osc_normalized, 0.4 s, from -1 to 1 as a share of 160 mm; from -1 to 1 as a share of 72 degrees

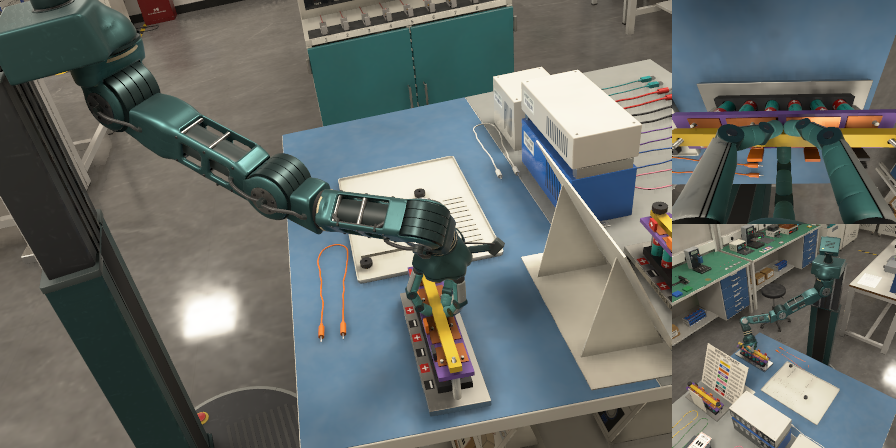R 498 -375 104, -5 3 -100, -70 -72 1, 14, tips 0 -11 150, 8 4 152, -23 13 152. Base. Camera 202 -1139 880, 15 81 -57, 94 -29 -18

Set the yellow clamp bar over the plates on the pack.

[0.000, 0.000, 0.000, 0.000, 0.000, 0.000, 0.76, 0.006, -0.017, 0.004, 0.078, 0.013, 0.032, -0.113, 0.050, 0.047, 0.000, 0.000, 0.000]
